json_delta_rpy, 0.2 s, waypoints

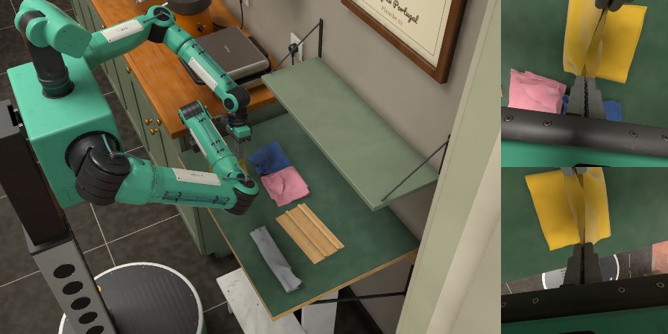R 450 50 106, 13 -24 -96, 0 -97 24, 2. L 549 43 105, -13 -24 -96, 0 97 -24, 2. Base. Camera 25 -1251 1504, 27 63 -72, 89 -45 -5

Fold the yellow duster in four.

{"right": {"position": {"x": -1.2, "y": 16.8, "z": -18.7}, "rotation": {"roll": -3.2, "pitch": 0.5, "yaw": -0.1}, "grip": 0.00}, "left": {"position": {"x": -0.1, "y": 15.8, "z": -18.3}, "rotation": {"roll": -3.5, "pitch": -0.5, "yaw": -0.1}, "grip": 0.00}}
